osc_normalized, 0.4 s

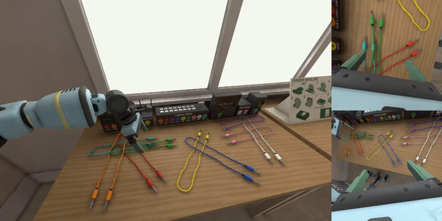R 394 -411 351, 34 43 -83, 52 -82 -22, 110. L 528 101 121, 2 -32 -95, -100 -4 0, 110. Base. Head 0 36. Camera 197 0 518, 81 0 -59, 0 -100 0

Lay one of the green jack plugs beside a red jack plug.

[0.270, 0.296, -0.194, 0.026, -0.290, 0.484, -1.00, 0.000, 0.000, 0.000, 0.000, 0.000, 0.000, -1.00, 0.000, 0.000, 0.000, 0.000, 0.000]
